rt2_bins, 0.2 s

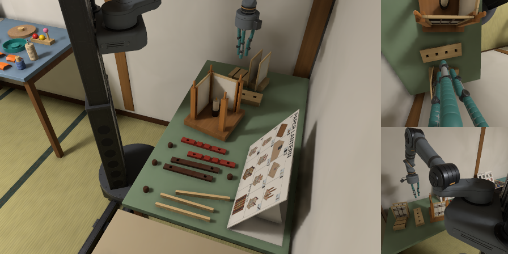R 592 -71 274, -1 -1 -100, -100 7 1, 26. Base. Camera 46 -1245 999, 18 70 -69, 97 -24 0

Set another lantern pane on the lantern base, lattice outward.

0 162 155 125 128 128 147 203 128 128 128
